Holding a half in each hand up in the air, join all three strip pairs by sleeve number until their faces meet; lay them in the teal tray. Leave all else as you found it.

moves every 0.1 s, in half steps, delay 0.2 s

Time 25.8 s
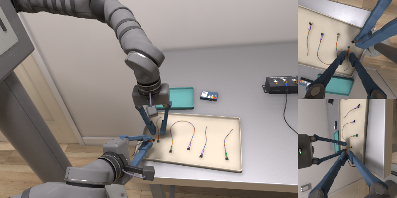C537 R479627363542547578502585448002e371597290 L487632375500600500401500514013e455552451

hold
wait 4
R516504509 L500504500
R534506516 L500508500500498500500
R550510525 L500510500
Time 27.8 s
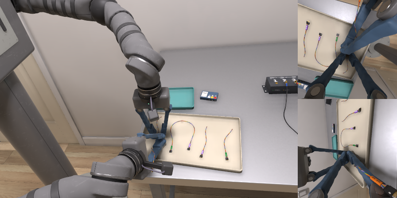C537 R488633368542547578502585448000e380600297 L486635374500600500401500513013e455554450

R500500500
hold
hold
hold
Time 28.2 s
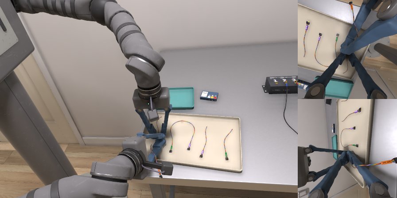C537 R488633368542547578502585448000e380600297 L486635374500600500401500513013e455554450

hold
hold
hold
hold
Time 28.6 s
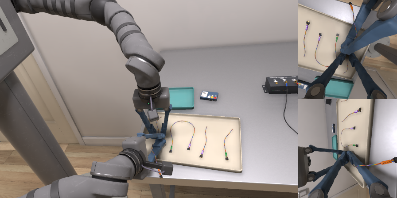C537 R488633368542547578502585448000e380600297 L486635374500600500401500513013e455554450

hold
hold
hold
hold
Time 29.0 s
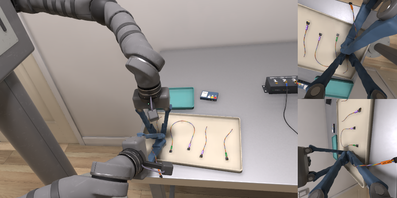C537 R488633368542547578502585448000e380600297 L486635374500600500401500513013e455554450

hold
hold
hold
hold
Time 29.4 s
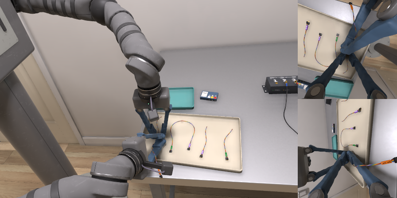C537 R488633368542547578502585448000e380600297 L486635374500600500401500513013e455554450

hold
L504484509498500500507
L508468519492500502500
R499496504 L519458525480498502500
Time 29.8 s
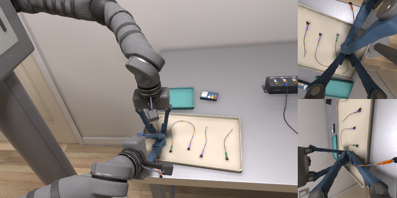C537 R488633368542547578502585448000e380600297 L486635374500600500401500513013e455554450

R500494508 L527460523470498504500
R498492513 L534464520462498505500
R497492517 L536466519458498506500
R496492521 L538466517458496506500
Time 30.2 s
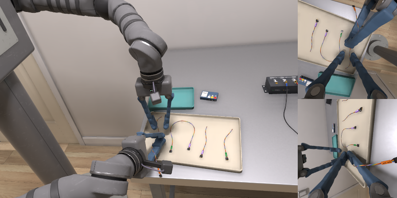C537 R488632369542547578502585448000e380600297 L489629378499599488401501512020e457553460

R496494523 L538466517458496506500
R496498523 L536468515460496504500
R496500521 L532474516466498503500
R497500515 L523482512476498503500
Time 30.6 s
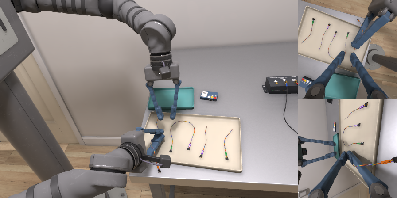C537 R488631372542547578502585448000e380600297 L496623381496594465401500510020e457557474

hold
hold
hold
hold
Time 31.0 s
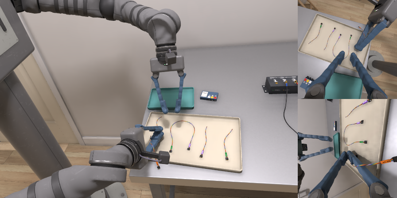C537 R487631374542547578502585448000e381601298 L499620383495588453400500509020e455561482

R500500500
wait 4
R500492502 L513494526494500499492
R501484504 L527488554486500501500
R502476510 L543480585478500502500
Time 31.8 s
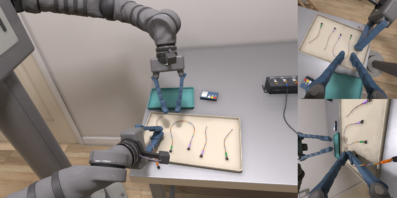C537 R487631374542547578502585448000e381601298 L499620383495588453400500509020e455561483

R505476515 L552476598474500503500
R509480523 L552476598474500503500
R512488530 L546480587476500503500
R520494531500504500500 L530486557
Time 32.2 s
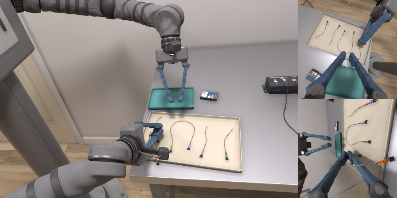C537 R488627376542547578502585448000e382600298 L506617396495582443400500509012e452563496

R530498527500510500500 L516492529
R538500519500516500500 L504498509
R545502510500520500500
R547502503500522500500
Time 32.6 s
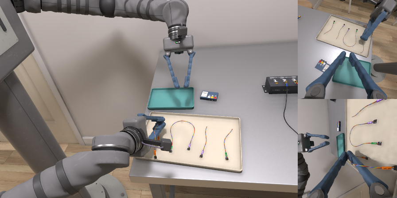C537 R491626380543547577501585448000e385601300 L511615405494577436400500509012e451564500

R549504500500524500500
R549504499500524500500
R549504500500524500500
R549504499500524498500
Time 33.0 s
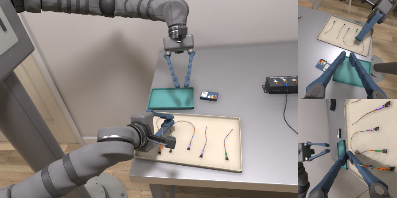C537 R498627382552547572494585448000e387603304 L511615406494577436400500509012e450564501

R549504499500524498500
R547504499500524498500
R547506499500524500500
R538510499500520500500
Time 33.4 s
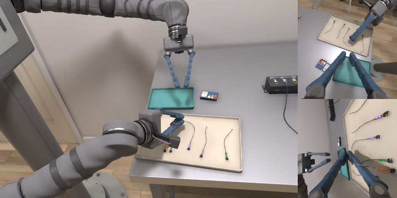C537 R506627382561547564488585449000e389605309 L511615406494577436400500509012e450564501

R530516498500514500500
R520522498
R512524498
R506516499
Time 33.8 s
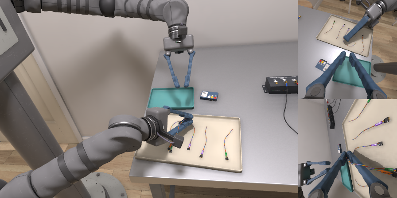C537 R514629382568547556482586452000e392607316 L511615406494577436400500509012e450564501

hold
hold
R500502500
hold
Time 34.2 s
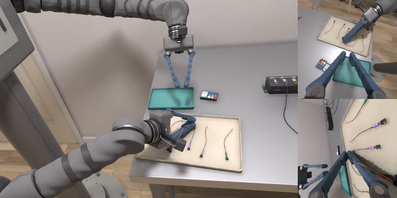C537 R515632381569547556481586452000e392608317 L511615406494577436400500509012e450564501

hold
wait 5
R509500504
R518500507
R524498509
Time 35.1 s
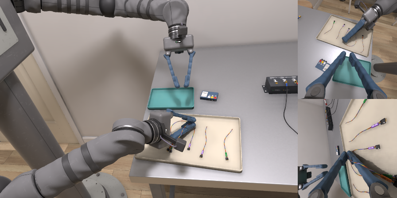C537 R515632381569547556481585452000e392608317 L511615406494577436400500509012e450564501

R526498507
R524498509500502502500
R524500509501502506500
R523498512505504513500
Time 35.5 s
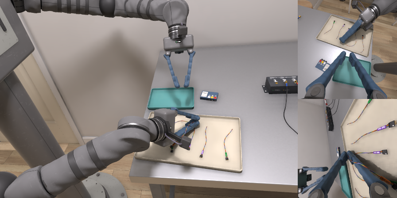C537 R519632383569547556481586452000e395607318 L511615406494577436400500509012e450564501

R520498508508508521500
R514498509514510528500
R508496509515512536500
R502496508518512539500
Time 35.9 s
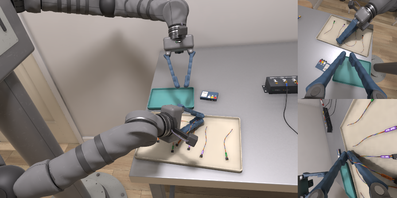C537 R522632384566550556473585455000e399605321 L511615405494577436400500509012e450564501

R500494508516514540500
R496494513516514540500
R497490517516516540500
R496488521514516540500
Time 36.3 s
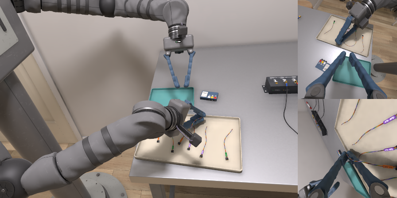C537 R523631386558559556449580468000e406602323 L511615405494577436400500509012e450564501

R496490523514516538500
R498490519510510529500
hold
R498498502501502506500
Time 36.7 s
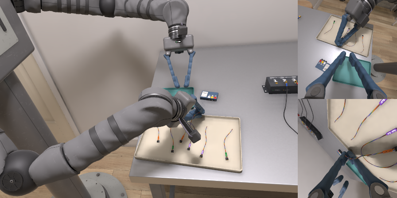C537 R522629389550566557432570478000e411599325 L511615406494577436400500509012e450564501

hold
hold
hold
hold
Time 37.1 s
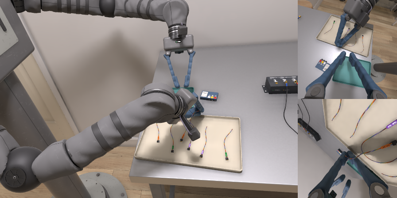C537 R522629390548567557429567480000e413597326 L511615406494577436400500509012e450564501

hold
hold
hold
hold
R500502500491500508500
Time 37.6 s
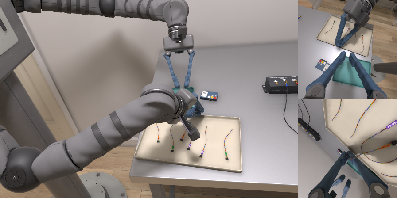C537 R522629390548567557429568480000e413597326 L511615406494577436400500509012e450564501

R500504498482498514500
R500504498474498522500
R497506496471498526526e561430498
R497506495467498527500e567416501
R496506491465498529500e571408506
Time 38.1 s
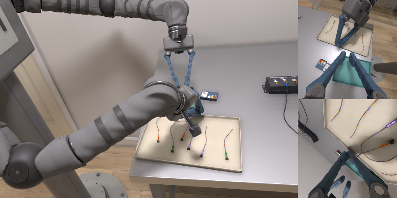C537 R522630390542576550424559473000e419591327 L511615406494577436400500509012e450564501

R496506491465498529500e569406521
R496504491465498529500e566404536
R496504491465498529500e561410553
R496502491463498530500e558412568
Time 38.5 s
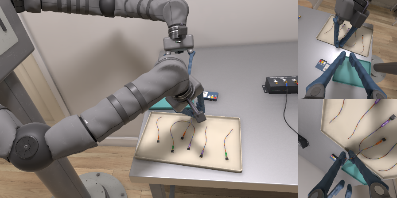C537 R521631389530588536417543464021e428579327 L511615405494577436400500509012e451564500

R495502493465498529500e552416588
R495502493465498527500e545422603
R495500493468498525500
R497498495472498522500
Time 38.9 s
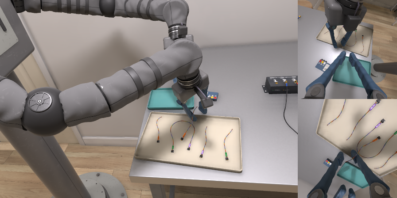C537 R521632388514597518413520456026e438565338 L511615405494577436400500509012e451564500

R504494501480500514500
R510492508
R504490507
R489492506
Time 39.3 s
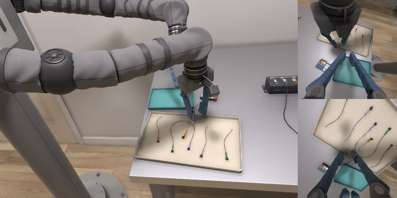C537 R520632387501600502412502453026e442555357 L511615405494577436400500509012e451564500

R486494503
R488498500
R494500501
hold
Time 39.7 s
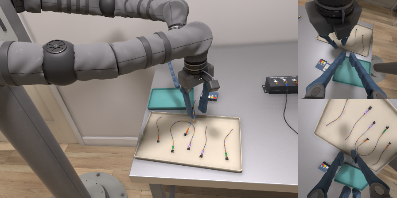C537 R520630388500600500411500454026e442554359 L511615405494577436400500509012e450564501

hold
hold
hold
hold
